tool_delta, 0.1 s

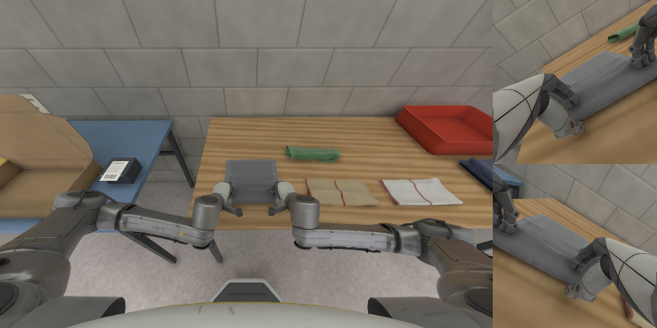R 119 617 345, -14 98 15, 0 -15 99, 36, tips 14 25 134, 25 76 135, 6 77 136, -11 77 132. L -65 618 344, 14 98 15, -1 15 -99, 36, tips 14 -24 134, 25 -77 135, 7 -77 136, -12 -77 132. Base. Head 0 49. Camera 644, 0 75 66, 100 0 0

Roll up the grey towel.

R499499505500500500499t500500500i500500500m500500500r500500500 L499501505500500500500t500500500i500500500m500500500r500500500 B500500500
